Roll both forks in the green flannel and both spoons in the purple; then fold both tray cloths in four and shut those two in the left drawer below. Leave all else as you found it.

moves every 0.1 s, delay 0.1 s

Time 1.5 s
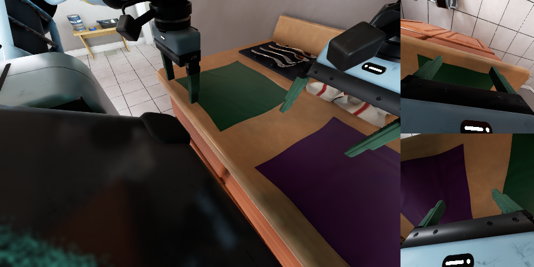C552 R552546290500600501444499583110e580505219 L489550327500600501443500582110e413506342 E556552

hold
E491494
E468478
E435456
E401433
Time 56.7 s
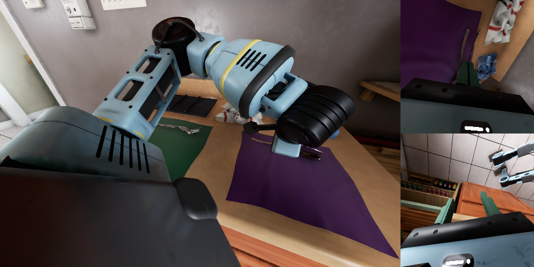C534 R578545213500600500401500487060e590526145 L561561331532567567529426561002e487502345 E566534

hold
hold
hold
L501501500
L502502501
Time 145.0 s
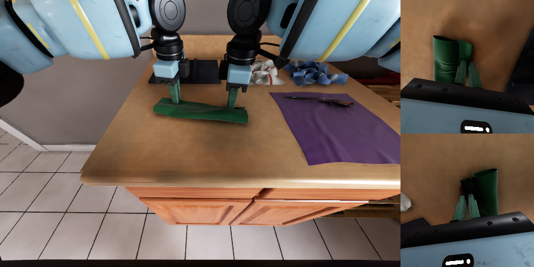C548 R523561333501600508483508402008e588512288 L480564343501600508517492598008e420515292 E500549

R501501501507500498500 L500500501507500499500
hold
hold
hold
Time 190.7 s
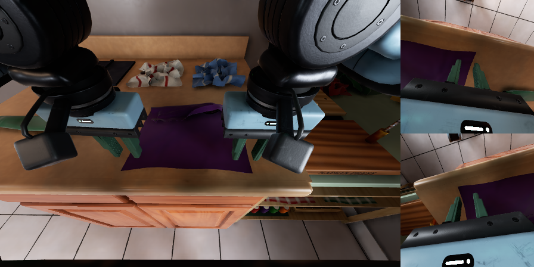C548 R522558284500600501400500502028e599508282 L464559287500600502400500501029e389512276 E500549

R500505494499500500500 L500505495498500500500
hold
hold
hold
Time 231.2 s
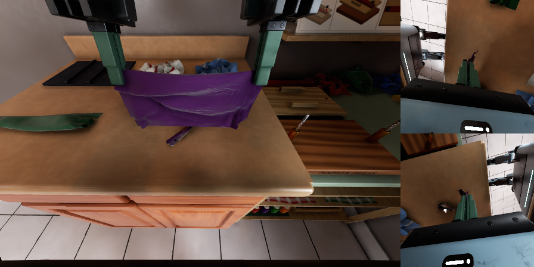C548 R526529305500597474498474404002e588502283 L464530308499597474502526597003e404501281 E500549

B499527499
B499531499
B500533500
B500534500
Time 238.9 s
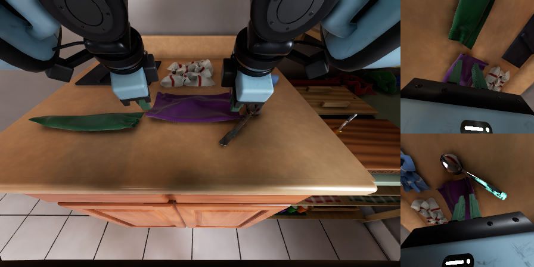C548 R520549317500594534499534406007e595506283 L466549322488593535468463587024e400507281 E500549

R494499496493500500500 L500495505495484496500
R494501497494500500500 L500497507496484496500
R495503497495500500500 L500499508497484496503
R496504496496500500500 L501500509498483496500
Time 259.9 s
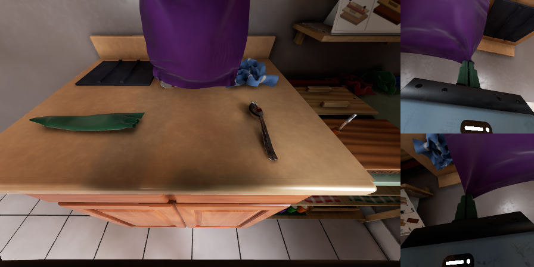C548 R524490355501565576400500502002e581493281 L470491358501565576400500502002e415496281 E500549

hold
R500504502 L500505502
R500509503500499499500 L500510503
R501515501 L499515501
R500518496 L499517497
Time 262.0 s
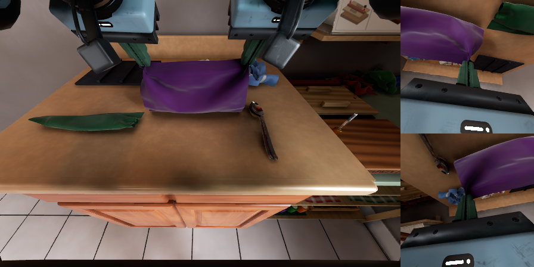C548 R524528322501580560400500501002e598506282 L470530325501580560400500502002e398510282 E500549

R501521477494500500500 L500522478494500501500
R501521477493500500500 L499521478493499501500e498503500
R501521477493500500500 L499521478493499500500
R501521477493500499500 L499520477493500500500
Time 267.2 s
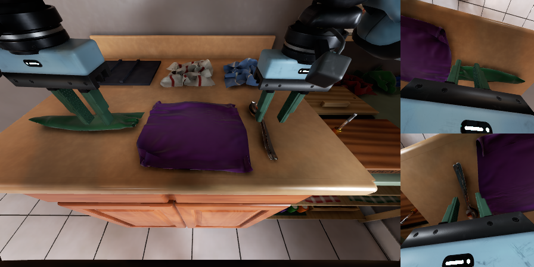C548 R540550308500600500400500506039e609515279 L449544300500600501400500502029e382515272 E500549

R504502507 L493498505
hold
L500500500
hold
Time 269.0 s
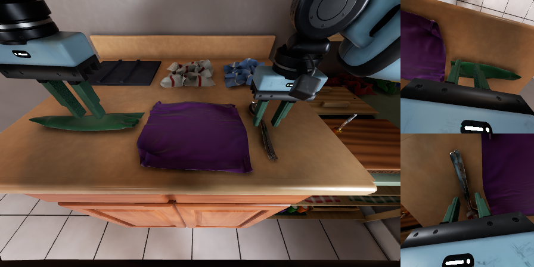C548 R541559311500600499400500505036e610520280 L446543302500600500400500502029e382515271 E500549

R500508500
R500506500
hold
R500501500
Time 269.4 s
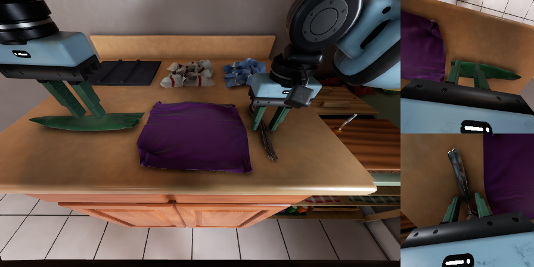C548 R541562311500600499400500505036e610522280 L446543302500600500400500502029e382515271 E500549

hold
hold
R500500500500500501497
hold
R500500500500500500497
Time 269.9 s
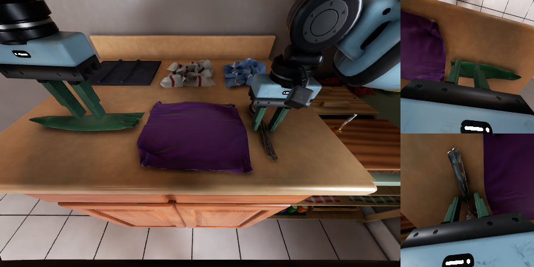C548 R541562311500600499400500505033e610522280 L446543302500600500400500502029e382515271 E500549

hold
R500500500500500500497
hold
R500500500500500500497
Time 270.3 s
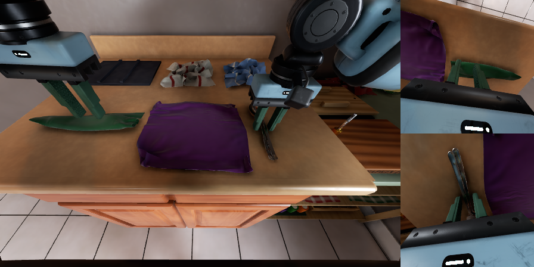C548 R541562311500600499400500505027e610522280 L446543302500600500400500502029e382515271 E500549

hold
R500500500500500500497
hold
hold
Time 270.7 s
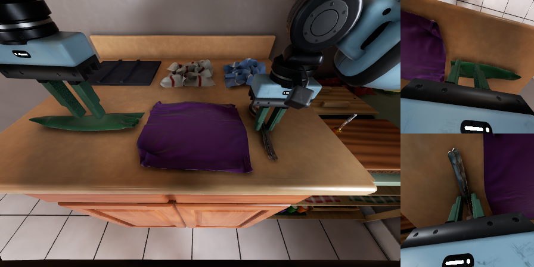C548 R541562311500600499400500505021e610522280 L446543302500600500400500502029e382515271 E500549

hold
R500500500500500500497
hold
R500500500500500500497
hold
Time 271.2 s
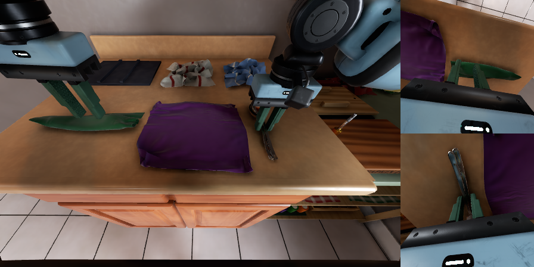C548 R541562311500600499400500505015e610522280 L446543302500600500400500502029e382515271 E500549

R500500500500500500497
hold
R500500500500500500497
hold
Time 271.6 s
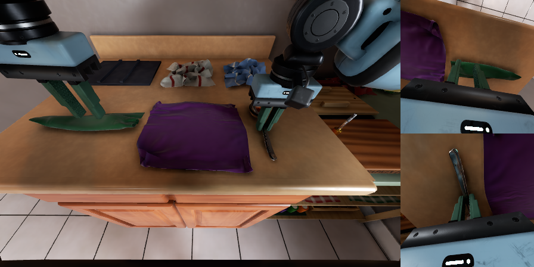C548 R541562311500600499400500505008e610522280 L446543302500600500400500502029e382515271 E500549

R500500500500500500497
hold
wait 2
R500498501
R499496501
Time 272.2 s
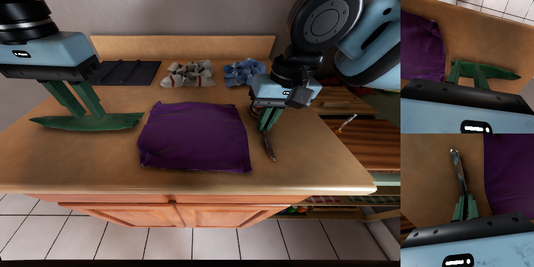C548 R541562311500600499400500505007e610522280 L446543302500600500400500502029e382515271 E500549

R499493501
R499492500501500500500
R499492500
R499492501
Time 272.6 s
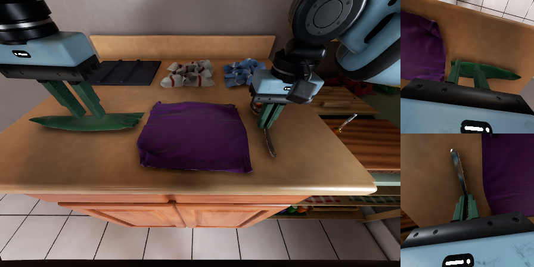C548 R540559311500600500400500505007e610520280 L446543302500600500400500502029e382515271 E500549

R499493501500500499500
R499494501
hold
hold
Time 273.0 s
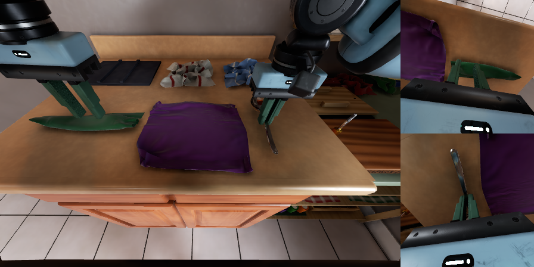C548 R540557311501600500400501505007e609519280 L446543302500600500400500502029e382515271 E500549

hold
hold
R497499501500498500500e498496500
R494498502500495500500
R490498503500490500500
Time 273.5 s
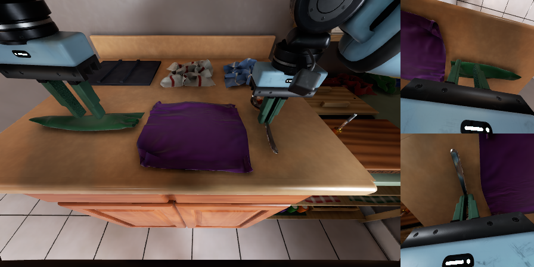C548 R539556312501600500400501503007e607518281 L446543302500600500400500502029e382515271 E500549

R488497504500487501500
R487497505500486501500
R486497505501485500500
R485498505501484500500
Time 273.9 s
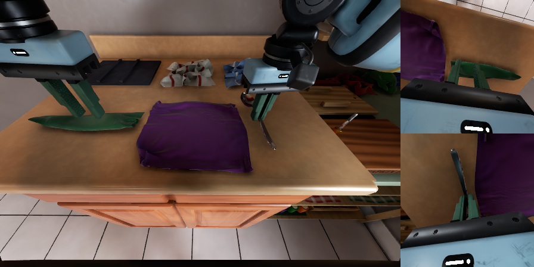C548 R534555313500600500401500484007e602518284 L446543302500600500400500502029e382515271 E500549

R484498505500484500500
R485499504500484500500
R485499503500484500500
R485500503500485500500e487497505
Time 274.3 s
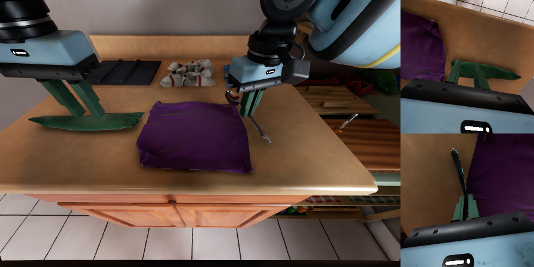C548 R528554315500600500408500461007e596518287 L446543302500600500400500502029e382515271 E500549

R484500503500485500500
R485500503500485501500
R485501503500484501500
R485500503501484500500
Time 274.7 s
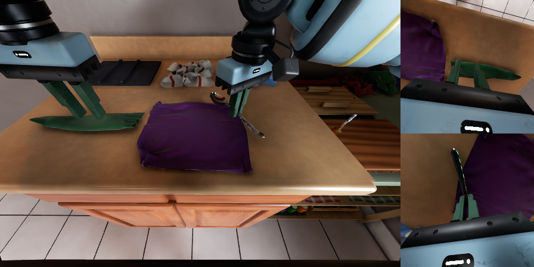C548 R521555317499600500420499441007e590519290 L446544302500600500400500502029e382515271 E500549

R485500503501484500500
R485500502500485500500
R485500502500485500500
R485500503500484500500
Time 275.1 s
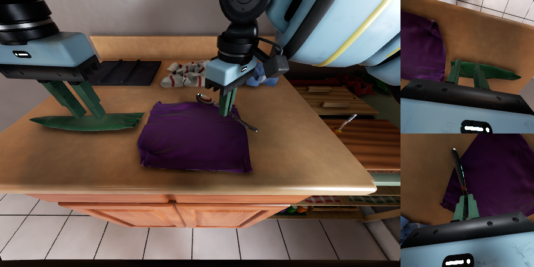C548 R514555318500600500436500423007e584519292 L446544302500600500400500502029e382515271 E500549

R485500503500484500500
R485500503500485500500
R485500503500485500500
R485501503500484500500e485498502
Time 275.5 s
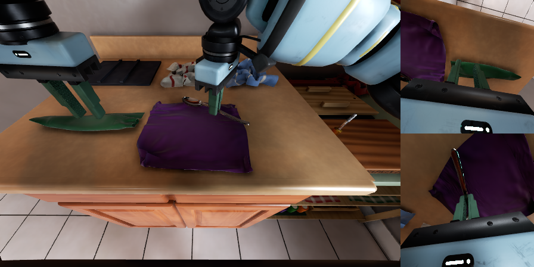C548 R508555319500600500456500410007e577520293 L446544302500600500400500502029e382515271 E500549

R485501503501484500500
R485502502501485501500
R485503502500485501500
R486506503500485500500
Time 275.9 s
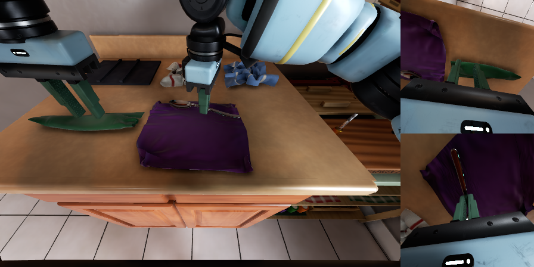C548 R501556320500600500478500402007e571520294 L446543302500600500400500502029e382515271 E500549

R486508502500486500500
R489508501500489500500
R492507501500493500500
R496504501
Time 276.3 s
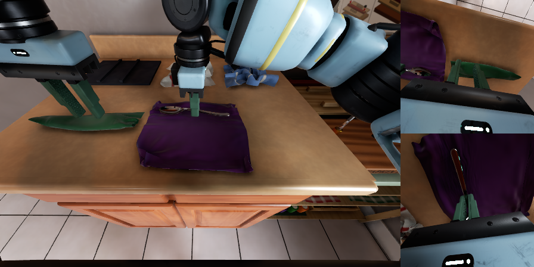C548 R496559321500600500497500400007e566522295 L446543302500600500400500502029e382515271 E500549

hold
R500500500
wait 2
R500500500
R500501500
R500502500
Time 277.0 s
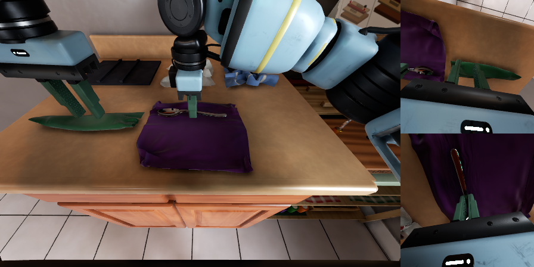C548 R495560321500600500498500400007e566522295 L446543302500600500400500502029e382515271 E500549

R500502500
R500502500
R500502500
R500502500
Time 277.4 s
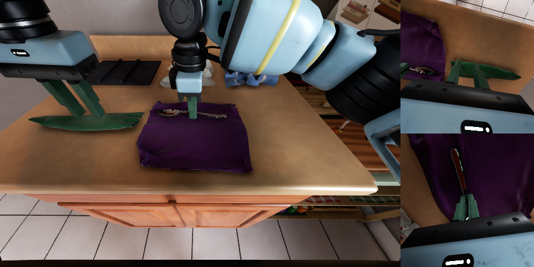C548 R495561321500600500498500400007e566523295 L446543302500600500400500502029e382515271 E500549

R500502500
hold
R500501500
hold
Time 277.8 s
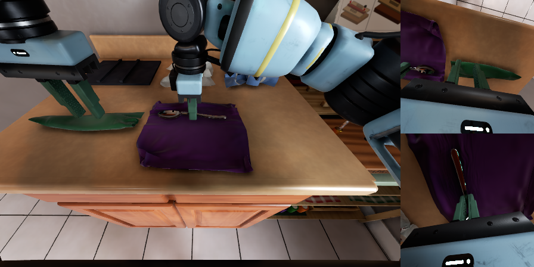C548 R495562321500600500498500400007e566523295 L446543302500600500400500502029e382515271 E500549

hold
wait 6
R500500500500500500521
hold
hold
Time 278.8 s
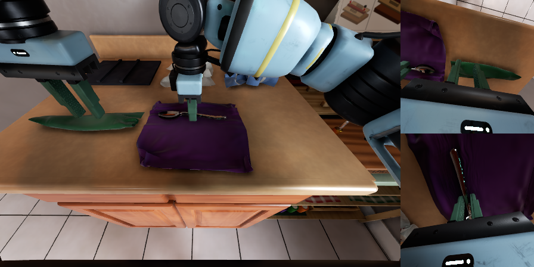C548 R495562321500600500498500400028e566523295 L446543302500600500400500502029e382515271 E500549

hold
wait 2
R501498500 L502500502500502500500
R501496500 L504501504500506500500
R501493500 L507502507500510500500
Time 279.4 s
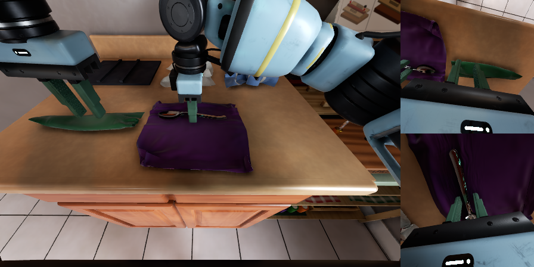C548 R495561321500600500498500400028e566523295 L447543303500600500400500506029e383515272 E500549

R500492500 L508502509499514500500e507496505
R500491501 L509502510499516500500e509491504
R501490501e500489497 L510502510500517500500e508495505
R502490501e500486497 L510503510500518500500
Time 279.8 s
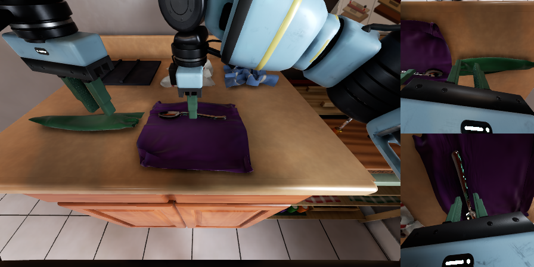C548 R496557321500600499498499400028e566520295 L451544307500600500404500528029e386513274 E500549

R502489501e500487497 L510503511500518500500
R502491501e500492498 L510503511500517500500
R503492502e501494498 L511502511499517500500e511496507
R504494503 L510503511499518500500e510492504
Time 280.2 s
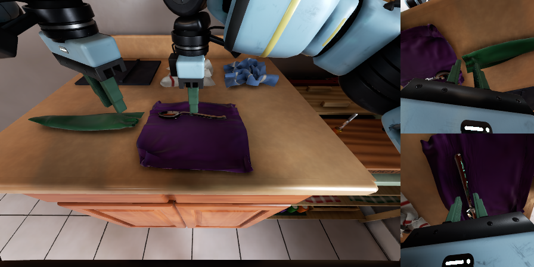C548 R497553322500600499498499400028e566516293 L455546312500600500415500553029e391513278 E500549

R505496504501499500500 L510503512500518500500e510495505
R506498504 L510503512500517500500
R507498505500500500500 L509503511500517500500
R508499505 L509503511500518500500
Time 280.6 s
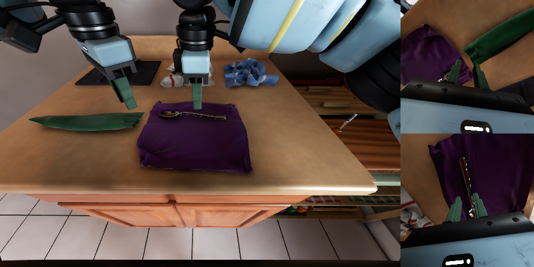C548 R499552324500600500499500400028e568516293 L459547317500600500432500573029e396513281 E500549

R508499505 L510502511500518500500
R508499505 L510502512500517500500
R507499506 L510503512500517500500
R507499506 L509504511500517500500e511495504
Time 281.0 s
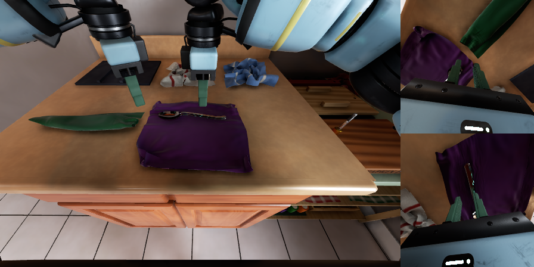C548 R502551326500600500499500400028e570516293 L463548322500600500454500589029e401515285 E500549

R508499505 L509503511499517500500e512489502
R508499505 L510502511500518500500
R508499505 L510503512500518500500
R507500506 L509504512500517500500
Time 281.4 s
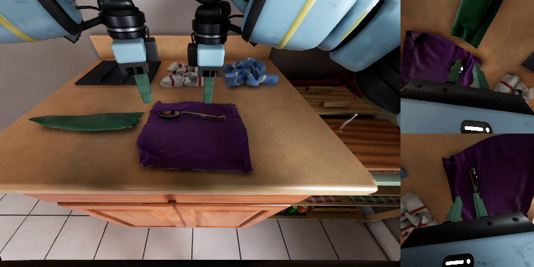C548 R506551328500600500499500400028e572516293 L467549327500600500479500598029e406513286 E500549

R508501506500500500503 L509504513500517500500
R509503507 L509506514500515500500
R511504509 L509508515500511500500
R511506511 L508510515
